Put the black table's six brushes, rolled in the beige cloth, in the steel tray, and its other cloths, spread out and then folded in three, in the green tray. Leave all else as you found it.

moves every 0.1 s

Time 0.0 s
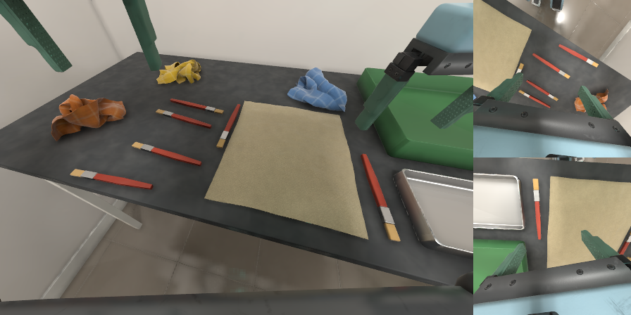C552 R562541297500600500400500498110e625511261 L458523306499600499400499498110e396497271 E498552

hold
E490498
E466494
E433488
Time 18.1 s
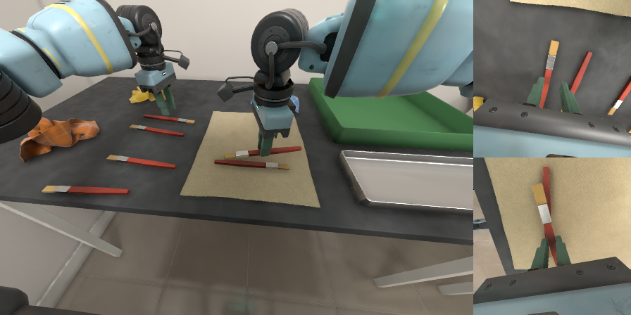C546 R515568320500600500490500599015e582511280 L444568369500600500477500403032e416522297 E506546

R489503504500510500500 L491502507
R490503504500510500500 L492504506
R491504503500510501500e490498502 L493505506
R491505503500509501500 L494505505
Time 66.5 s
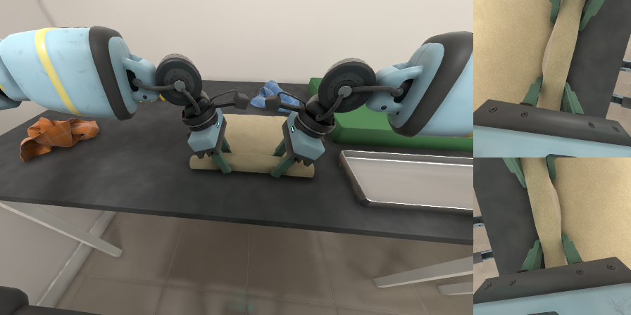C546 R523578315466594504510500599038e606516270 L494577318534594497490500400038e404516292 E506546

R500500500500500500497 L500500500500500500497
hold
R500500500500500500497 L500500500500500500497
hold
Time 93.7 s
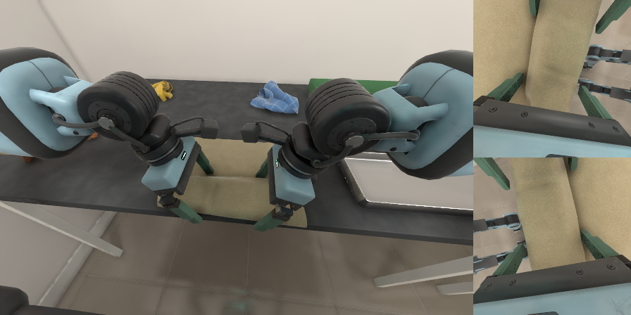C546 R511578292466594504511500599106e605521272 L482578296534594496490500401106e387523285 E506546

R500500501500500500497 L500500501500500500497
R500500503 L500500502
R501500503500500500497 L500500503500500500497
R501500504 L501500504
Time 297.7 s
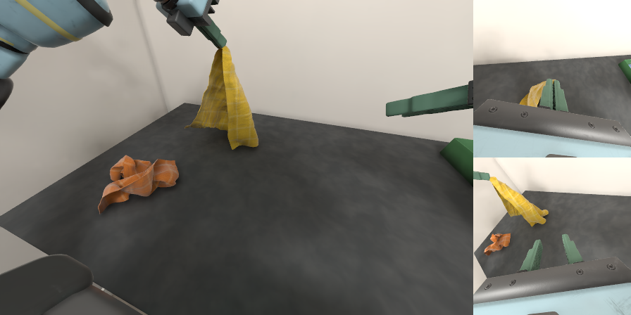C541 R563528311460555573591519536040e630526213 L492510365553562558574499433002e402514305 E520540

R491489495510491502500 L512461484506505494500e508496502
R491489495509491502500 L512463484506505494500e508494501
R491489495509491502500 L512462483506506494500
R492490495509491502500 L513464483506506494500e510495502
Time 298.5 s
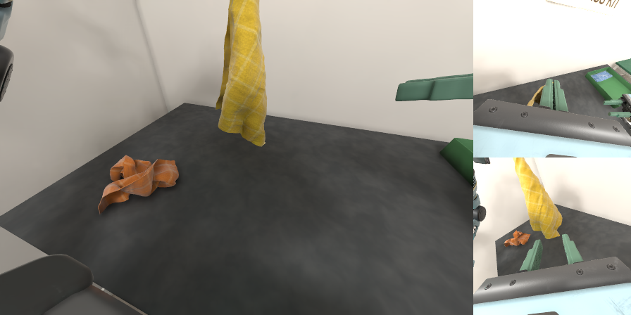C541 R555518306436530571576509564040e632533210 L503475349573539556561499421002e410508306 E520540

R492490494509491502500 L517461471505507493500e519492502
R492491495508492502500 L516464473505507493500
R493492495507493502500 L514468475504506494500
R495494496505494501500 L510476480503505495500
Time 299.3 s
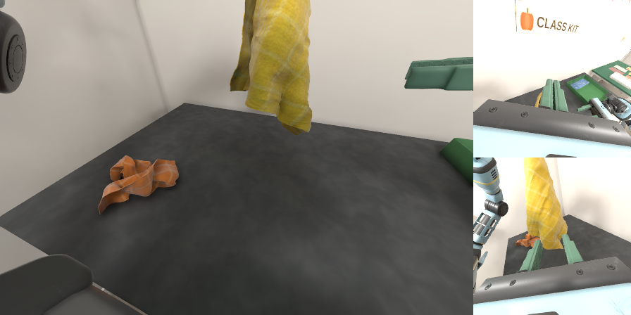C540 R551512303425517564565500576040e632538211 L512455333584525548550500413001e420503306 E520540

R500500500
hold
L500500500 E495486
E485459
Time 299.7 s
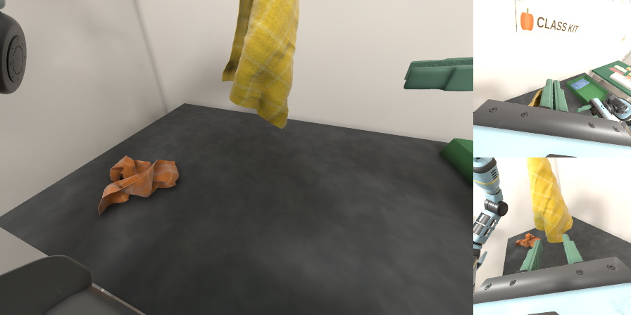C540 R551513303425517564565500576040e632538212 L512455333584525549550500414001e420503305 E520539

E473426
E465404
E463400
E469417
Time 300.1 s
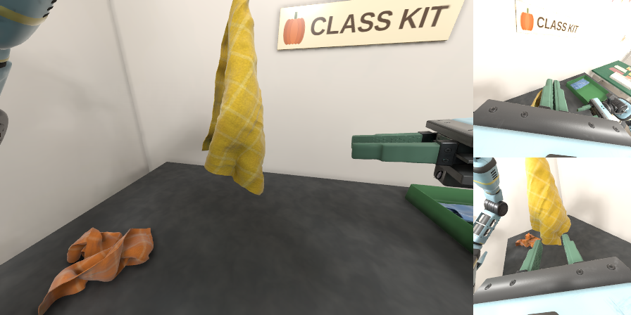C519 R541521307417517553554500584040e633546228 L497463332576525560562500421001e410511292 E512519

E481448
hold
hold
hold
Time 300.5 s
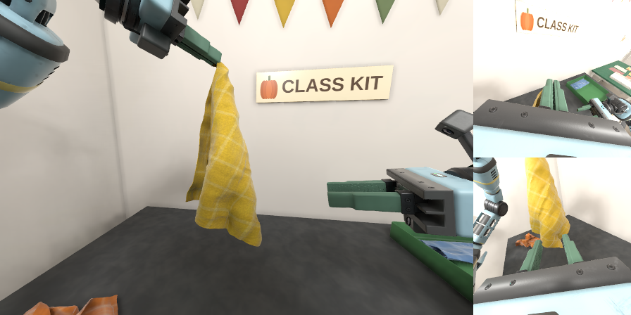C509 R535525310414517547548500588040e633550237 L490467332572525565567500426001e406515286 E509509

hold
hold
hold
hold
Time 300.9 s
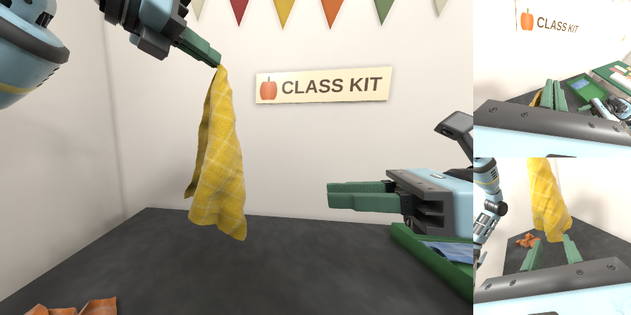C509 R535525310414517547548500588040e633550237 L490467332572525565567500426001e406515286 E509509

hold
hold
hold
hold
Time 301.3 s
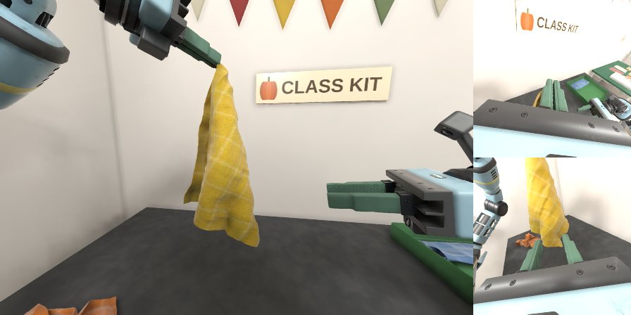C509 R535525310414517547548500588040e633550237 L490467332572525565567500426001e406515286 E509509

hold
hold
hold
hold
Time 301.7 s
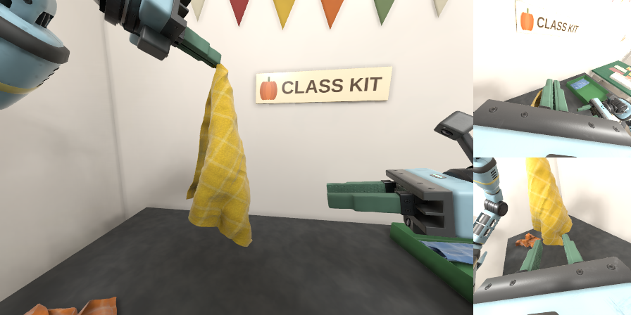C509 R535525310414517547548500588040e633550237 L490467332572525565567500426001e406515286 E509509

hold
hold
hold
hold
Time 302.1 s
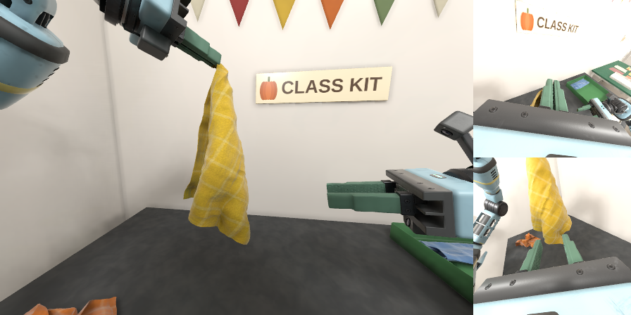C509 R535525310414517547548500588040e633550237 L490467332572525565567500426001e406515286 E509509

hold
hold
hold
hold
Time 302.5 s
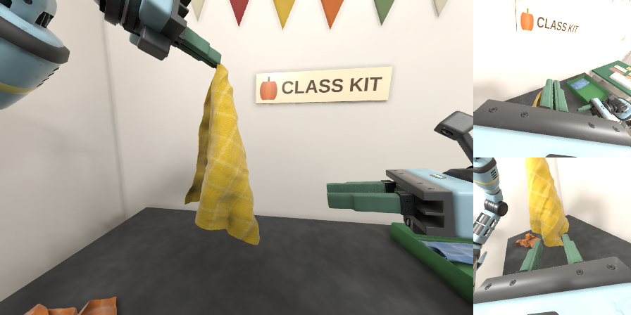C509 R535525310414517547548500588040e633550237 L490467332572525565567500426001e406515286 E509509

hold
hold
hold
hold
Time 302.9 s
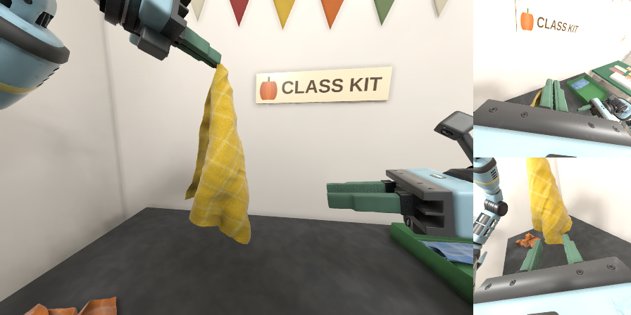C509 R535525310414517547548500588040e633550237 L490467332572525565567500426001e406515286 E509509

hold
hold
hold
hold
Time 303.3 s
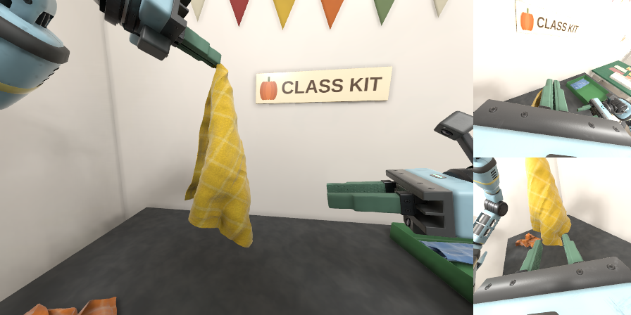C509 R535525310414517547548500588040e633550237 L490467332572525565567500426001e406515286 E509509

hold
hold
hold
hold
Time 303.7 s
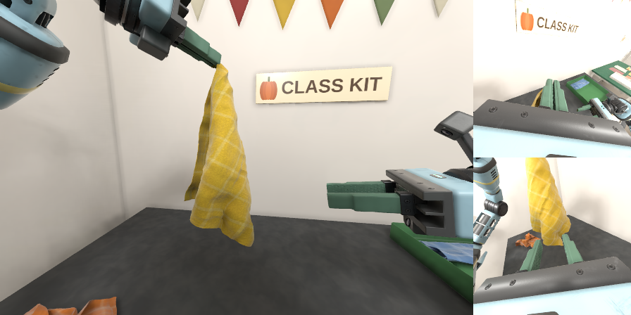C509 R535525310414517547548500588040e633550237 L490467332572525565567500426001e406515286 E509509

hold
hold
hold
hold
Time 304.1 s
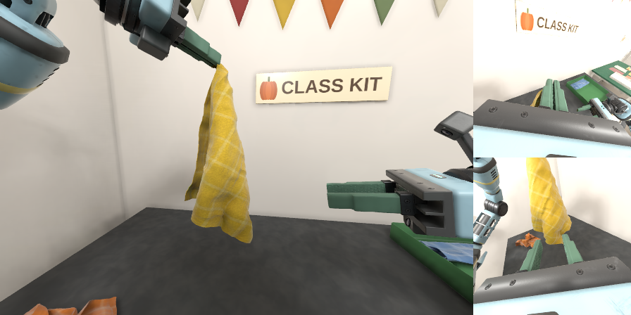C509 R535525310414517547548500588040e633550237 L490467332572525565567500426001e406515286 E509509

hold
hold
hold
hold
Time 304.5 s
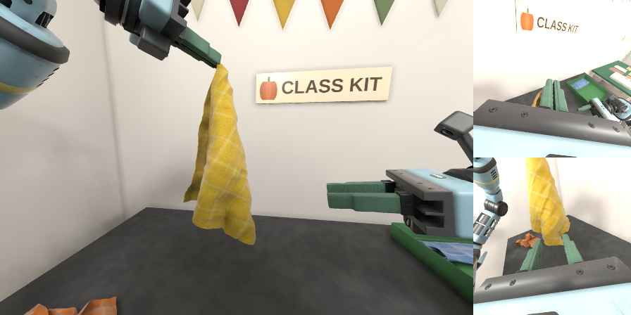C509 R535525310414517547548500588040e633550237 L490467332572525565567500426001e406515286 E509509

hold
hold
hold
hold
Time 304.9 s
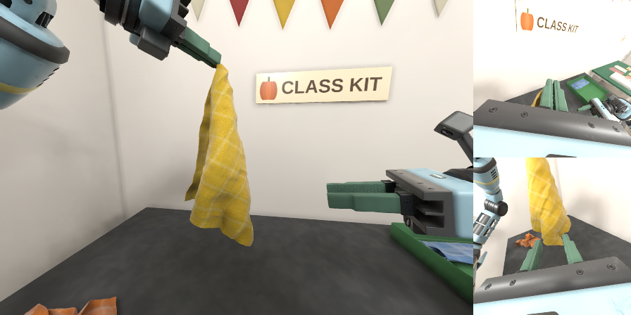C509 R535525310414517547548500588040e633550237 L490467332572525565567500426001e406515286 E509509

hold
hold
hold
hold
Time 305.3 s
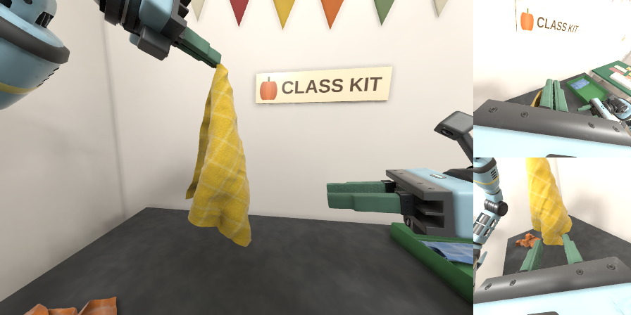C509 R535525310414517547548500588040e633550237 L490467332572525565567500426001e406515286 E509509

L500500500501501500500
L500500500502502501500
L500500500503502502500
L500500500505503503500
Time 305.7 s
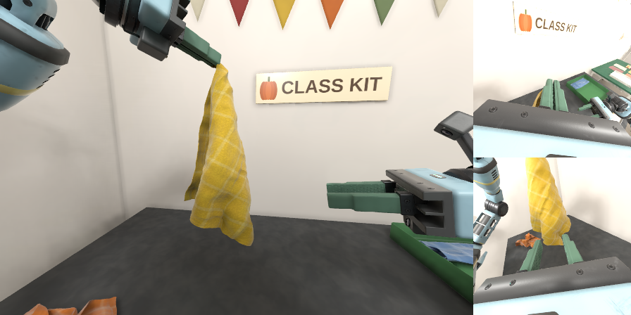C509 R535525310414517547548500588040e633550237 L490467332573524564565503424001e406516286 E509509

L500500499506504504500
L499500499507505505500
L499500499508506505500
L499500500509507506500
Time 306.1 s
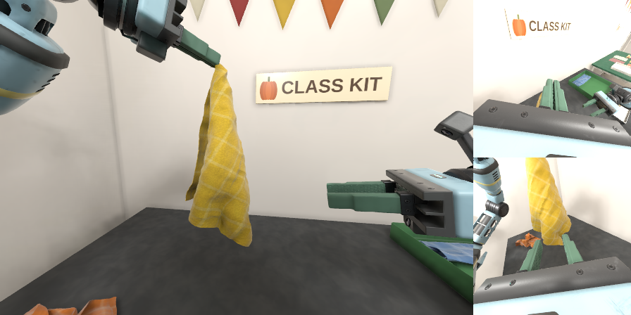C509 R535525310414517547548500588040e633550237 L490467331576523561559516421001e405517286 E509509

L500500499510507507500
L500500499511507507500
L499500499512508507500
L499500499512509508500
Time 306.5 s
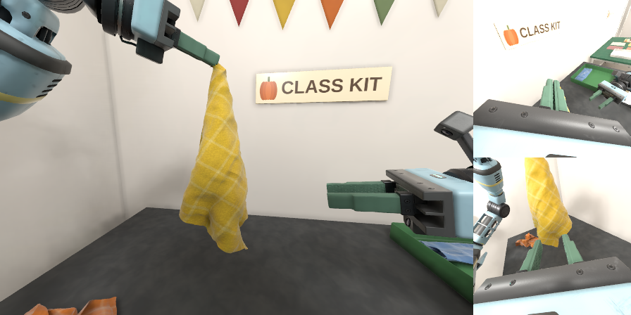C509 R535525310414517547548500588040e633550237 L490467331580521555547535419001e404519287 E509509

L499500499512509508500
L500501498513509508500
L500501498513509509500
L499501499513509509500
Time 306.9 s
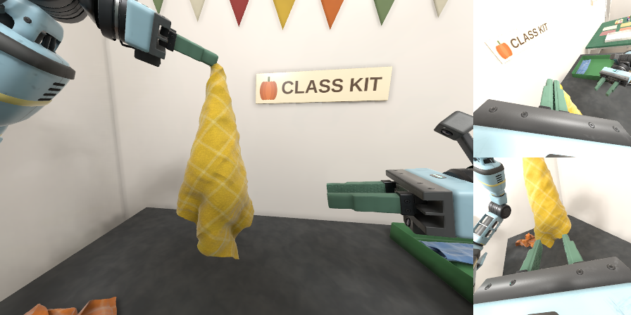C509 R535525310414517547548500588040e633550237 L490467330585522548530555422001e405520288 E509509

L499501499513509508500
L499500499513509508500
L499500499512508508500
L499501498512508508500
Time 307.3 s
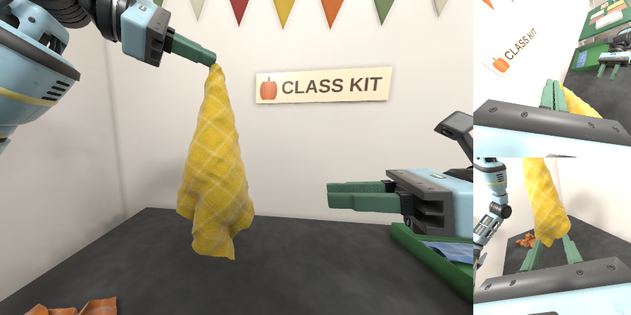C509 R535525310414517547548500588040e633550237 L489467330588524541512572432001e407521289 E509509

L499501499512508508500
L499502499511508507500
L499501499511507505500
L499500500511507504500
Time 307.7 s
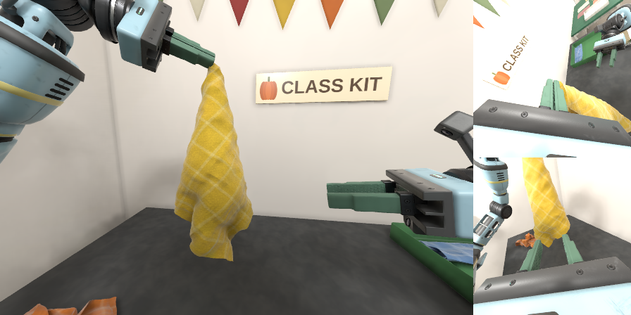C509 R535525310414517547548500588040e633550237 L489468329590527535496583445001e408521290 E509509

L499500500512508503500
L499500499513509503500
L499500499514509504500
L499500498515509504500
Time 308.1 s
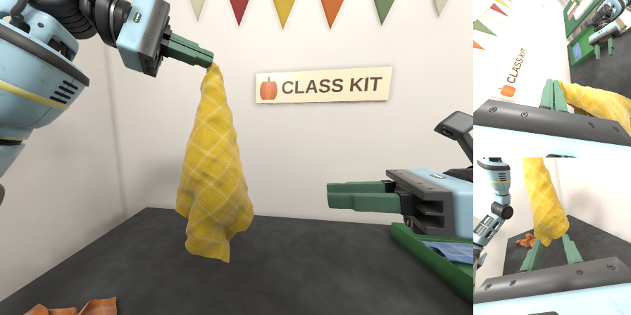C509 R535525310414517547548500588040e633550237 L488468329593525528486592464001e410522291 E509509

L499501498515510503500
L499501499514510503500
L499501499514509504500
L499501499515509504500
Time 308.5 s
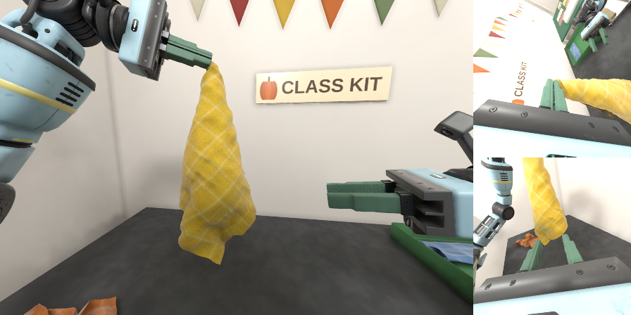C509 R535525310414517547548500588040e633550237 L488468328595525520477596487001e411523292 E509509

L498500499515509503500
L498501499514509503500
L499501499513509503500
L499501499513508503500
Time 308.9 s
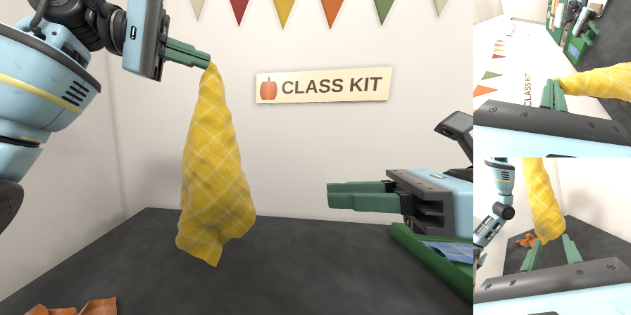C509 R535525310414517547548500588040e633550237 L487469328596526512472595512001e414523292 E509509

L499500499512507503500
L498500499511507503500
L499501499510506503500
L499501499508505502500
